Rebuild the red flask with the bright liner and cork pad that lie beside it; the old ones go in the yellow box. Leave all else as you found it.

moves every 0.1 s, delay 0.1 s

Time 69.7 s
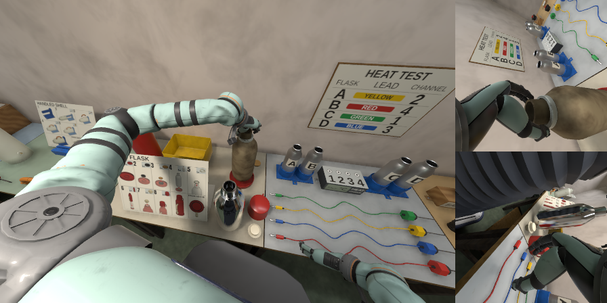C548 R574662274515588546405500531060t512503604i518576606m504576606e613598185 L517601364487590542404500471055t513494604i518427605m504427605e427565331 E523546

Lt500495500i500505500m500505500
Lt500495500i500505500m500505500
Lt500496500i500505500m500505500
Lt500496500i500505500m500505500
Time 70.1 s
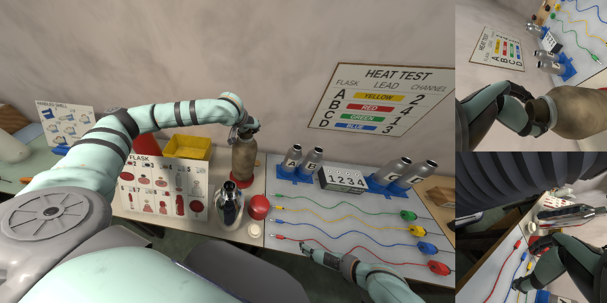C548 R574662274515588546405500531060t512503604i518576606m504576606e613598185 L517601364487590542404500471043t513488604i518433605m504433605e427565331 E523546

Lt500501500i501500500m500505500
Lt500499500i500501500m499500500
Lt501488498i500508499m500502499
Lt502476495i499515497m500506498
Lt502470491i499520495m500510497
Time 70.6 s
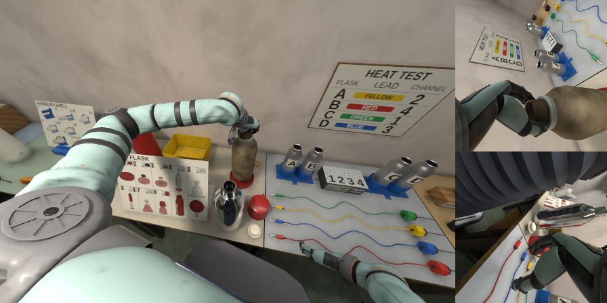C548 R574662274515588546405500531060t512503604i518576606m504576606e613598185 L517601364487590542404500471039t513487604i518436605m503436605e427565331 E523546

L499497499t502472492
L499491499t503471491i499521494m500511497
L499484500
L495480502
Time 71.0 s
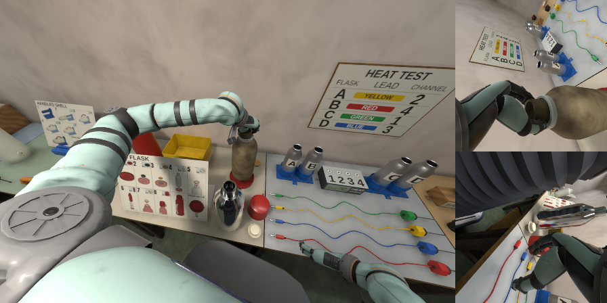C548 R574662274515588546405500531060t512503604i518576606m504576606e613598185 L517600364487590542404500471036t513485604i518436605m503437605e427564331 E523546

L490477504
L481474509
L471471515
L465469519t500471491m501510497
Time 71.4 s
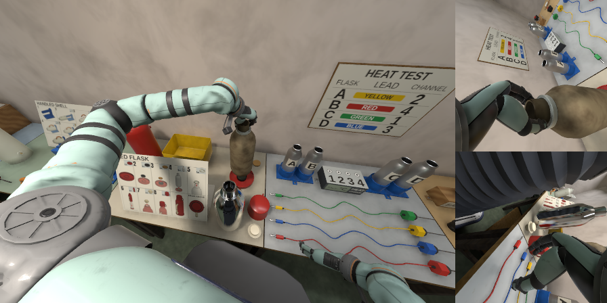C548 R574662274515588546405500531060t512503604i518576606m504576606e612598184 L512591367487590542404500471036t514485604i517436605m503438605e423558331 E523546

L461468520
L458470521
L457473521
L454479521
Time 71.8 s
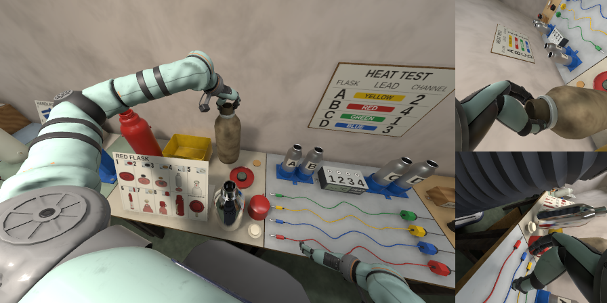C548 R574662274515588546405500531060t512503604i518576606m504576606e613598184 L496579376488590542404500472036t513485604i517436605m503438605e412550326 E523546

L452484521
L451489520
L450492520
L449495520
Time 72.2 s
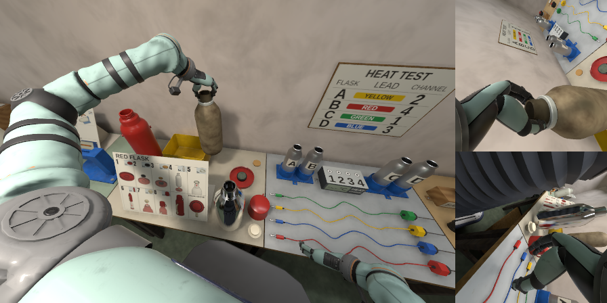C548 R574662274515588546405500531060t512503604i518576606m504576606e613598184 L475572386488590542404500472036t513485604i517436605m503437605e401546319 E523546

L450497519
L450499518
L451500518
L453501517
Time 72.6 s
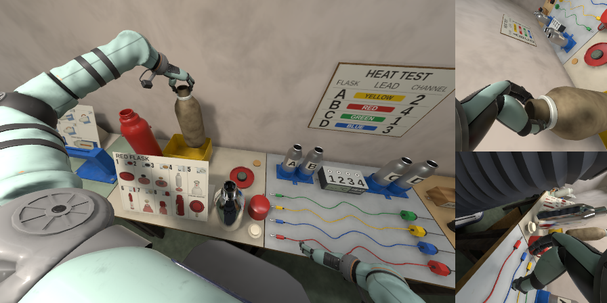C548 R574662274515588546405500531060t512503604i518576606m504576606e613598185 L455572394488590542404500472036t513485604i517436605m503437605e395545313 E523546

L456501515e499499498
L465500512
L475500508
L487499503
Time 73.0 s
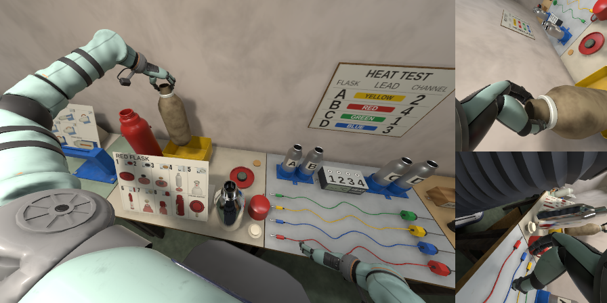C548 R574662274515588546405500531060t512503604i518576606m504576606e613598184 L433574403488590542404500472036t513485604i517436605m503437605e395546312 E523546

L497497499
hold
hold
hold
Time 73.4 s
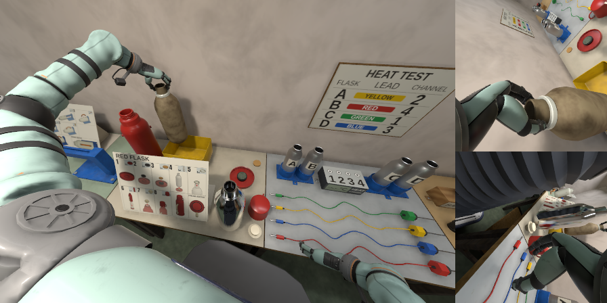C548 R574662274515588546405500531060t512503604i518576606m504576606e613598184 L429574404488590542404500472036t512485604i517436605m503437605e395546312 E523546

hold
L502496498
hold
hold
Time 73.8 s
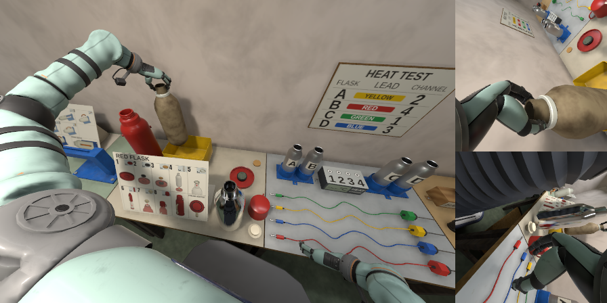C548 R574662274515588546405500531060t512503604i518576606m504576606e613598184 L429574404487590542404500471036t512485604i517436605m503437605e395546312 E523546

Lt500471491
hold
hold
L501506493
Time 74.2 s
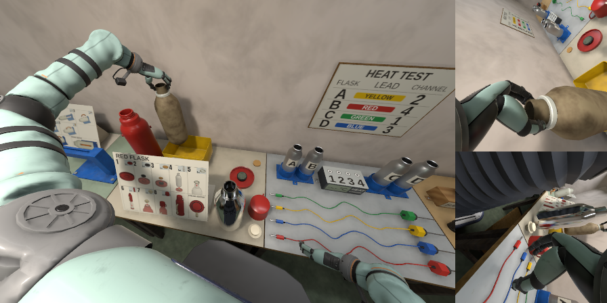C548 R574662274515588546405500531060t512503604i518576606m504576606e613598184 L430574404487590542404500471036t512485604i517436605m503437605e395546312 E523546

L502516490
L501524492
L500528496
L501530498
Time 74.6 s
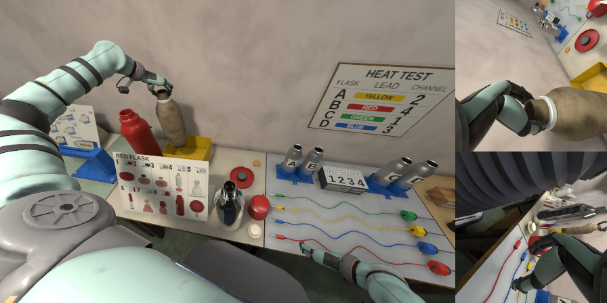C548 R574662274515588546405500531060t512503604i518576606m504576606e613598185 L430582402487590542404500471036t511485604i517436605m503437605e392548310 E523546

L501531499
L501531498t503471491
L501529498
L500523498
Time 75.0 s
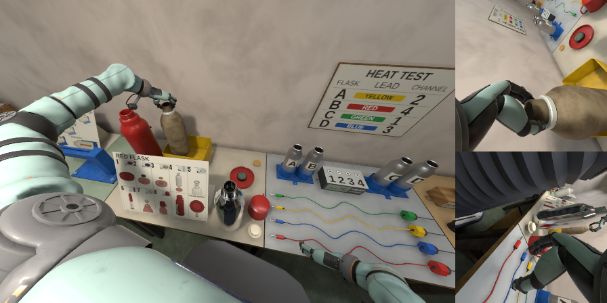C548 R574662274515588546405500531060t512503604i518576606m504576606e613598184 L430597402488590542404500471036t511485604i518436605m503437605e392555310 E523546

L501518498
L501512497
L501507497
L501502498
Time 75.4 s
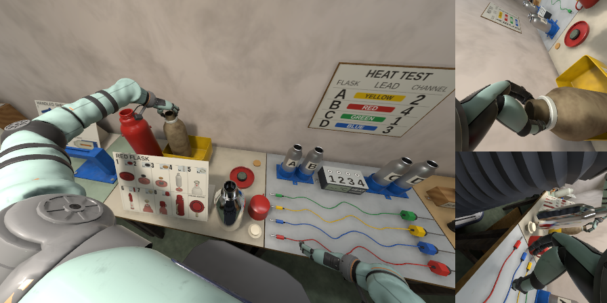C548 R574662274515588546405500531060t512503604i518576606m504576606e613598184 L430607402488590542404500471036t511485604i518436605m503437605e393560310 E523546

hold
L500498498
hold
R502498498500501500500 L500499499t502477495i500516497m501508498
R514495493500506500500 L500498499t501492499i500505499m500503499
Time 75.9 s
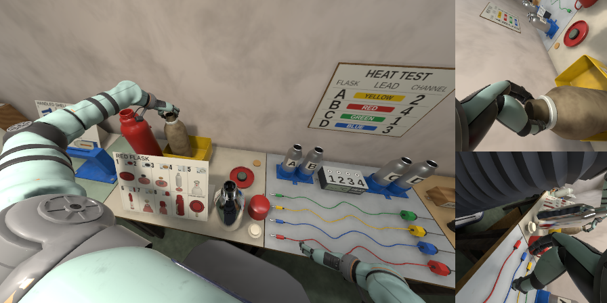C548 R574662274515588546405500531060t512503604i518576606m504576606e613598185 L430608402488590542404500471036t511485604i517436605m503437605e393560310 E523546

R528493487500511500500 Lt500501500i500499500m500499500
R539491482500514500500 L501497498t500501500
R546489480500517500500e502474474 L501495498t500501500i500498500m500498500
R548489479500518500500 L500486499t500501500i500498500m500498500
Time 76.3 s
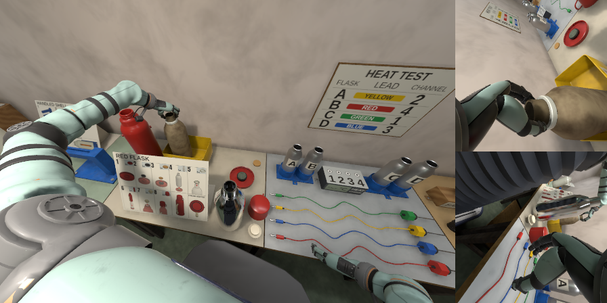C548 R583660271520588543409500542060t512503604i518576606m504576606e615590178 L430608402488590542404500471039t511487604i518435605m503436605e393560310 E523546

R548489478500518500500 L500475499t500506499i500494500m500495500
R548489479500518499500 L504464499500501500500t501510500i500490500m500490500
R548489479501518499500 L508457500500503500500t501511500i500489500m500489500
R548489479501518499500e497479484 L515463501500503500500t501507500i500494500
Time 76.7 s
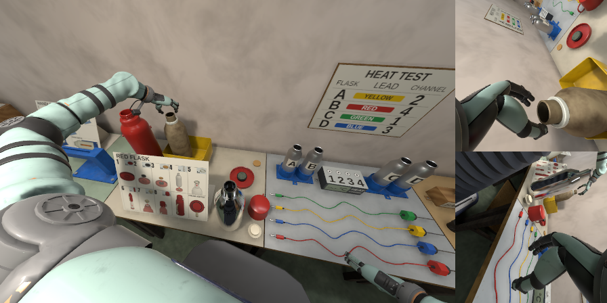C548 R607655260532588535426500568060t512503604i518576606m504576606e616577169 L431598402488590542404500472051t512493604i518428605m503430605e392556311 E523546

R549489479500518499500e496482486 L519474501500503500500t501503500e507490508
R549489479500519500500e497482489 L512486500
R548488480500518500500e497486492 L504494500
R541490482500516499500e495494492 Lt500499500
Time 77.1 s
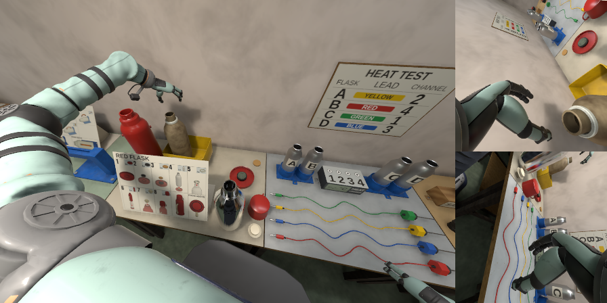C548 R629650251540588525448499585060t512503604i518576606m504576606e616566164 L437587403489590543403500476065t513500604i518422605m503423605e394551313 E523546

R531493485500513499500e495498493
R518495491500507499500e496501495
Re497504497
hold
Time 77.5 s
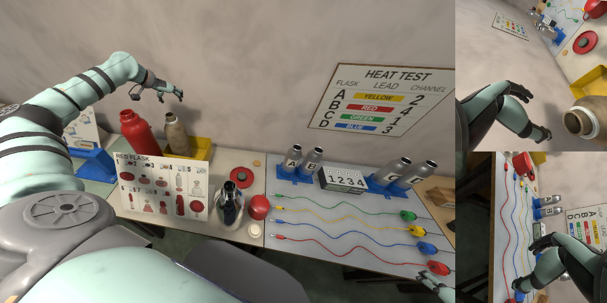C548 R643647245544588517464500593060t512503604i518576606m504576606e615564162 L437587403489590543403500476064t513499604i518422605m503422605e395552313 E523546

hold
hold
hold
L499499499
L498499499
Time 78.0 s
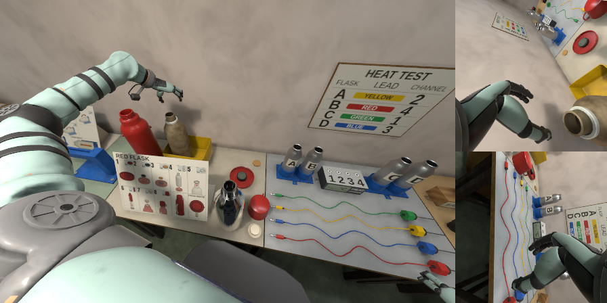C548 R643647245545588517464500593060t512503604i518576606m504576606e614564161 L437587403489590543403500476064t513499604i518422605m503422605e395551313 E523546

hold
hold
hold
B500502503
B498506514
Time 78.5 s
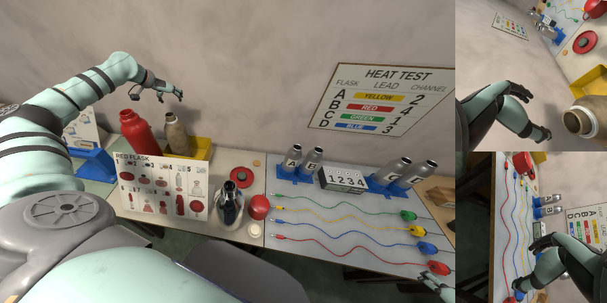C548 R643647245545588517464500593060t512503604i518576606m504576606e614564161 L437587403489590543403500476064t513499604i518422605m503422605e395552313 E523546

B495512528
B493519541
B492524553
B490528562
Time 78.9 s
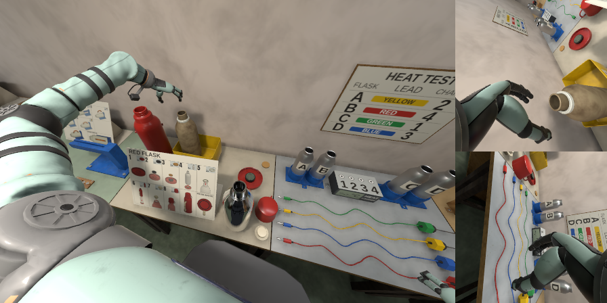C548 R642647245544588517464500593060t512503604i518576606m504576606e612564161 L436586403489590543403499476064t513499604i518422605m503422605e392551313 E523546

B488530568
B488531570
B488531569
L501497498 B488529565
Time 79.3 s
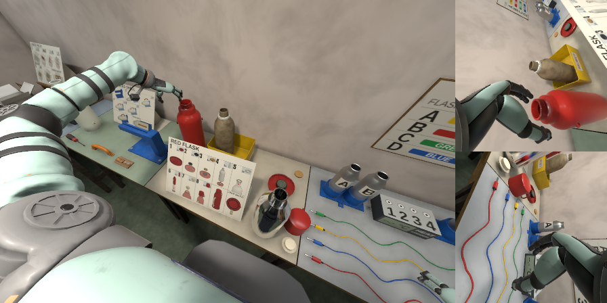C549 R643647245545588517464500593060t512503604i518576606m504576606e614564164 L436587403489590542403500476064t513499604i518422605m503422605e391551309 E523546

B490525557
B492521547
B495515534
B497509520
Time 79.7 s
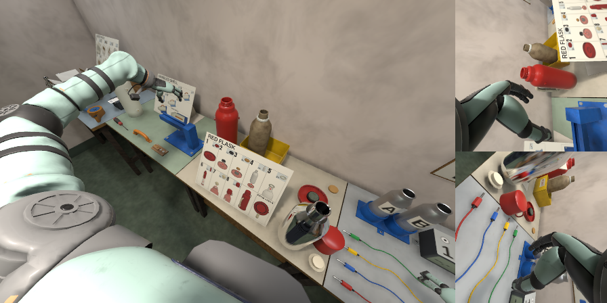C548 R643646245545588517464500593060t512503604i518576606m504576606e615564161 L437587403490590543403500476064t513499604i518422605m503422605e396552313 E523546

B500504509
B503504511
B507508524
B510514539
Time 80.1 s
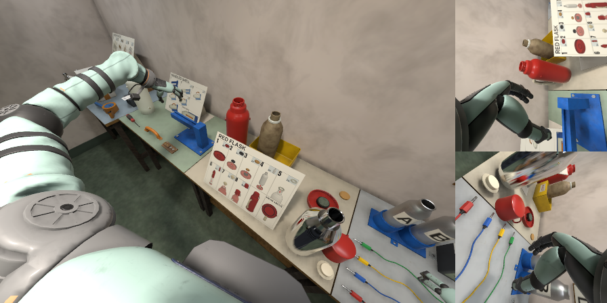C548 R643647245545588517464500593060t512503604i518576606m504576606e614564162 L437586403489590543403500476064t513499604i518422605m503422605e395551314 E523546

B513519551
B516522560
B517524566
B518525570
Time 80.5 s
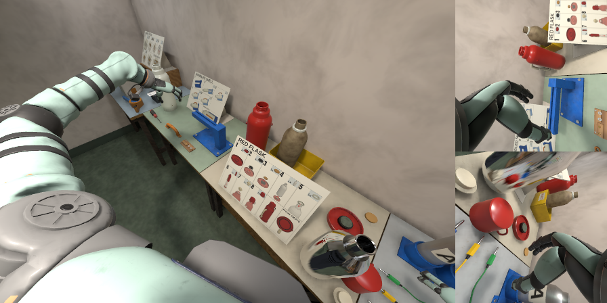C548 R643647245545588517464500593060t512503604i518576606m504576606e614565161 L436587403489590543403500476064t513499604i518422605m503422605e394552314 E523546

B518525569
B516524565
B514521557
B512517547
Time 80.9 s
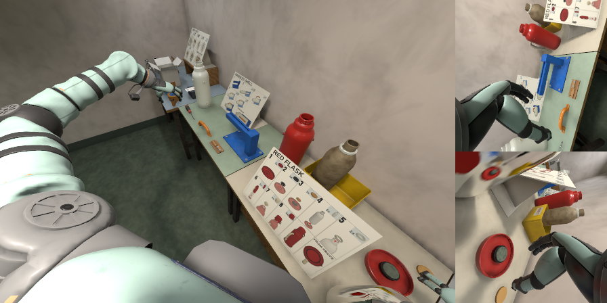C548 R643647245545588517464500593060t512503604i518576606m504576606e614564160 L436587403489590542403500476064t513499604i518422605m503422605e394551312 E523546

B509513535
B506507520
hold
hold
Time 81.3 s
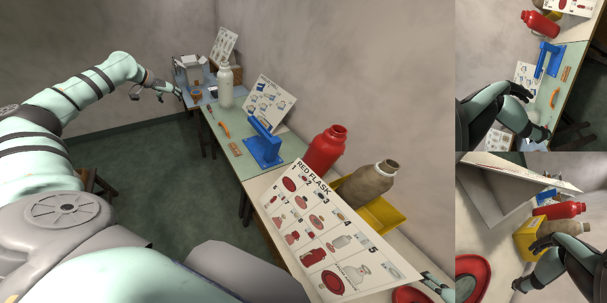C549 R643646245545588517464500593060t512503604i518576606m504576606e615564161 L437587403490590542403500476064t513499604i518422605m503422605e395551312 E523546

hold
hold
hold
hold
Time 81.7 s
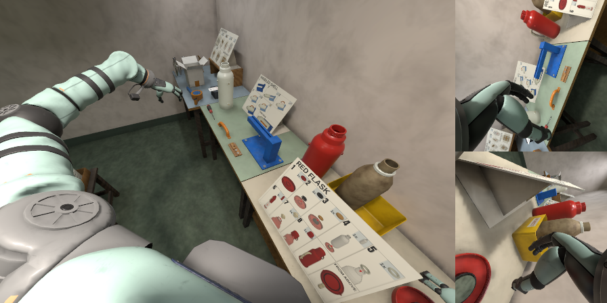C548 R643647245545588517464500593060t512503604i518576606m504576606e614564162 L436586403489590543403500476064t513499604i518422605m503422605e394552314 E523546

hold
hold
hold
hold
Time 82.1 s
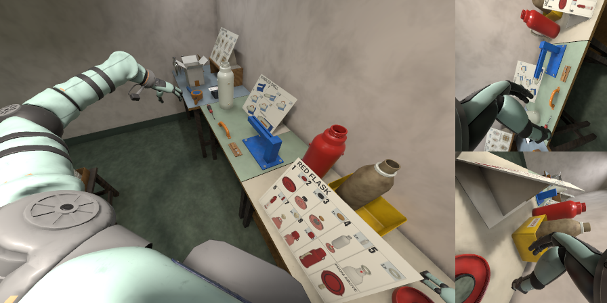C548 R643647245545588517464500593060t512503604i518576606m504576606e614564161 L437587403489590543403500476064t513499604i518422605m503422605e395552313 E523546

E490499
E469498
E439497
E409496
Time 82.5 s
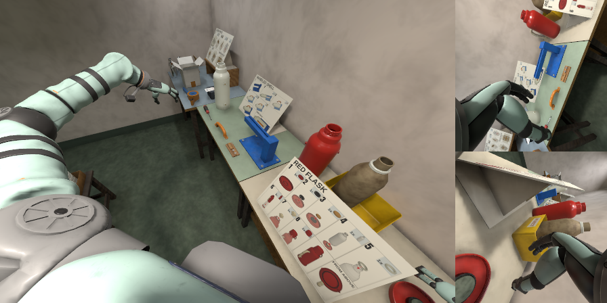C548 R642647252544588519460500592060t512503604i518576606m504576606e617565166 L429587400487590542404500472064t513499604i518422605m503422605e391552308 E520546

E382495
E361494
E347494
E341493
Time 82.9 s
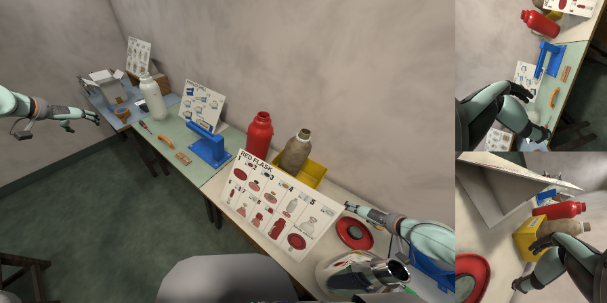C547 R617647313531588537423500564060t512503604i518576606m504576606e633565226 L359587350470590532427500431064t513499604i518422605m503422605e367552251 E493545

E344493
E356494
E376495
E401496
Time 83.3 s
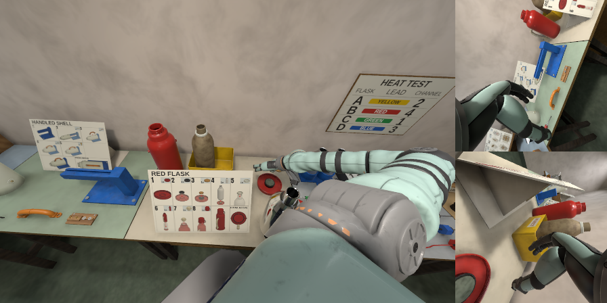C545 R537648368500588548400500500060t512503604i518576606m504576606e605566311 L315588232456590505487500401064t513499604i518422605m503422605e384553161 E454543

E432497
hold
hold
hold
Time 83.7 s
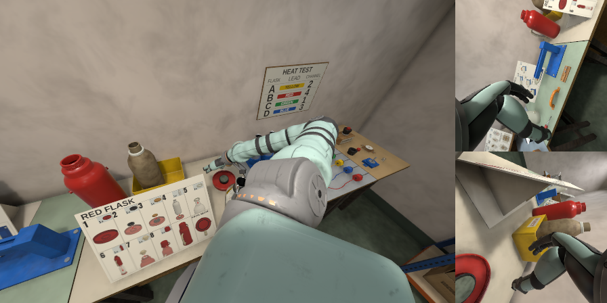C544 R486649372483588545406500465060t512503604i518576606m504576606e569566343 L325589168457590490523500403064t513499604i518422605m503422605e415553125 E433543

hold
hold
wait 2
R504504503496502498500t500504500i500496500m500496500e496499503
R507510508492505497500t501506500i499497500m500498500e495504503
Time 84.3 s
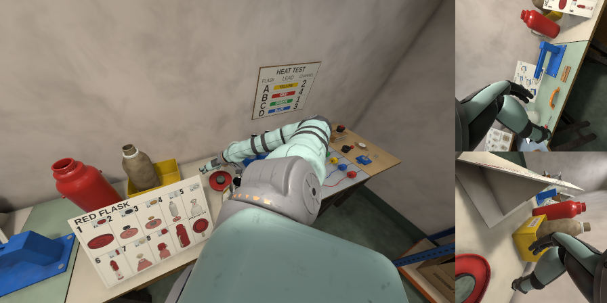C543 R483649372483588545407500464060t512503604i518576606m504576606e567566344 L326589165457590489525500403064t513499604i518422605m503422605e417553123 E432542

R509515511488507496500t501522498i499487499m500493499e496514500
R512519513486507496500t500503500i500499500m500498500e497522497
R513520514486508496500t500495500e495523497
R513521514486508496500e492523498
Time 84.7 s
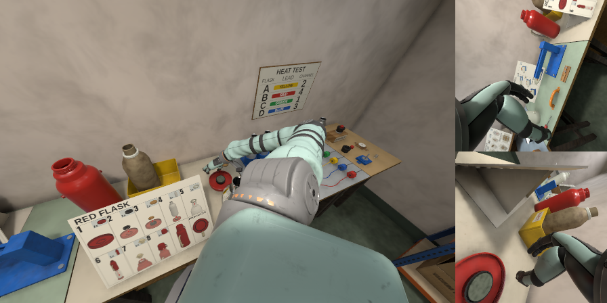C543 R487655376490594533404500471040t513516604i517567605m504571605e566572344 L326589165458590489525500403064t513499604i518422605m503422605e417553123 E432542

R513521513485508497500t500495500
R512520513486508497500
R510515511488507498500
R508511507491505498500
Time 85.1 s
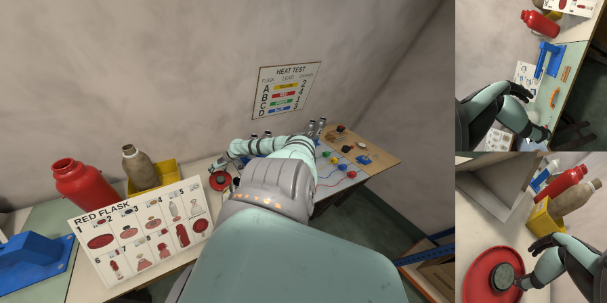C543 R492665381498599511401500483051t513508604i518572606m504571605e561583343 L326589165457590489525500403064t513499604i518422605m503422605e417553123 E432542

R505505504495503499500
R502500501
hold
hold
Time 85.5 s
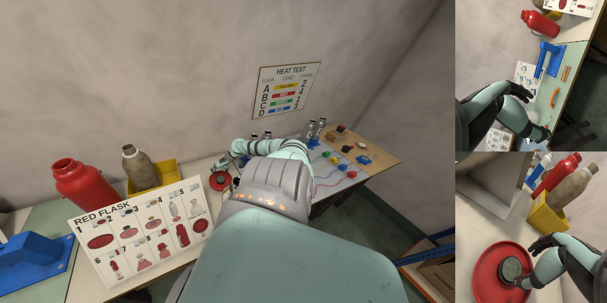C543 R495669383500600499401500489051t513507604i518572606m504571605e558586343 L326589165458590489525500403064t513499604i518422605m503422605e417553123 E432542

R501509500
R502520500
R502519500
R501512499
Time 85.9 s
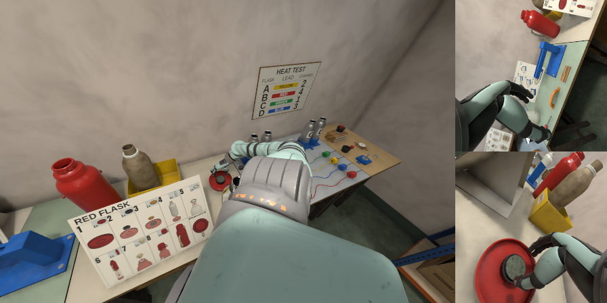C543 R495674384500600499401500489051t513507604i518572606m504571605e556590342 L326589165457590489525500403064t513499604i518422605m503422605e417553123 E432542

R500509499
R501508499
hold
hold
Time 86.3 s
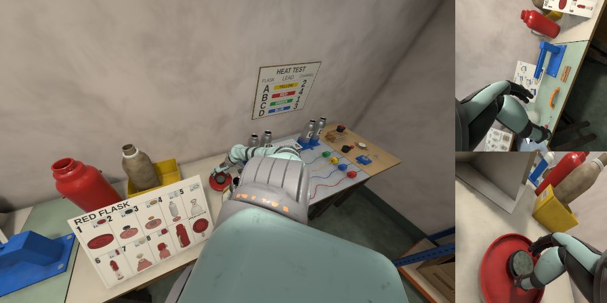C543 R495680383500600499401500489051t513507604i518572606m504571605e554595341 L326589165457590489525500403064t513499604i518422605m503422605e417553123 E432542

hold
R500499500
Rt500503500i500498500m500497500
Rt500505500i500496500m500495500
Rt500501500i500496500m500495500
Rt500499500i500495500m500495500
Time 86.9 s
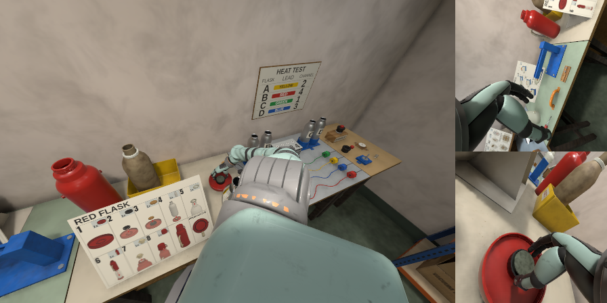C543 R495680383500600500401500489048t513509604i518570606m504569606e553595341 L326589165457590489525500403064t513499604i518422605m503422605e417553123 E432542

Rt500503500i500499500m500499500
Rt500506500i500499500m500499500
Ri500499500
Rt500505500i500498500m500498500
Rt500505500
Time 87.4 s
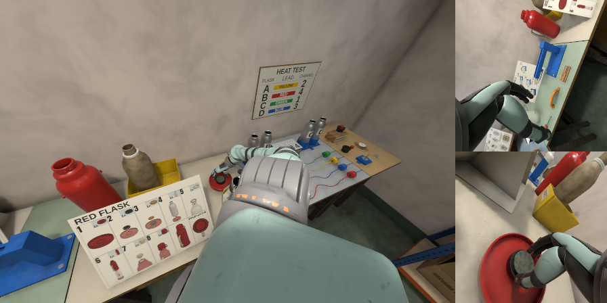C543 R495680383500600500401500489043t513511605i518568606m504566606e553595341 L326589165457590489525500403064t513499604i518422605m503422605e417553123 E432542

Ri500498499m500498499
Ri500497499m500497499
hold
R501498500
R501497500
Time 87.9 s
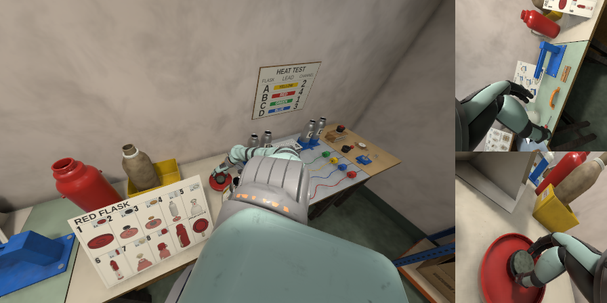C543 R495680383500600500401500489042t513512605i518566605m504566605e553595341 L326589165457590489525500403064t513499604i518422605m503422605e417553123 E432542

R501495500
R501493500
R500495503t500505499m500498500
R500497505i500498500m500498500
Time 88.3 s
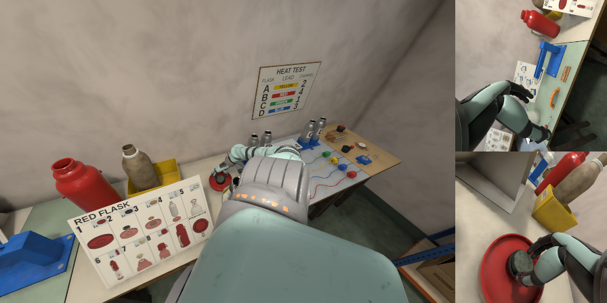C543 R495679383500600500401500489038t513514605i518565605m504564605e554594341 L326589165457590489525500403064t513499604i518422605m503422605e417553123 E432542

R500501504m500498500
R500504501t500502500
R501505500t500502500i500499500m500499500
hold
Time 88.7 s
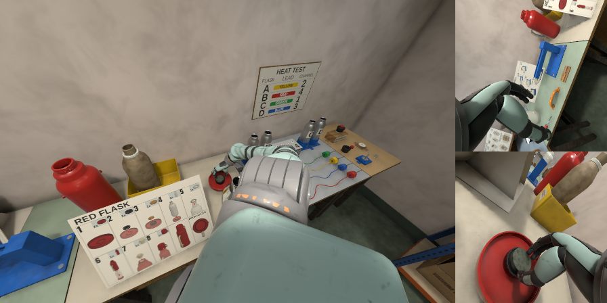C543 R495678385500600500401500489033t513517604i518563605m504562605e553595342 L326589165457590489525500403064t513499604i518422605m503422605e417553123 E432542

R501498500t500502500i500499501m500499501
R501492500t500502500
R501491500
Rt500502500i500498500m500498500
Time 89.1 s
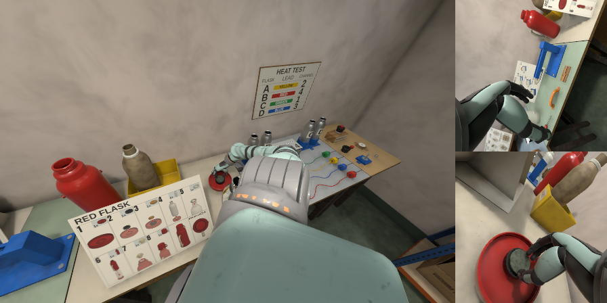C543 R495678385500600500401500489029t513519604i518562605m504561605e553594342 L326589165458590489525500403064t513499604i518422605m503422605e417553124 E432542

Rt500500501
Rt500503500i500496500m500495500
Rt500504500i500496500m500495500
Rt500505500i500496500m500495500
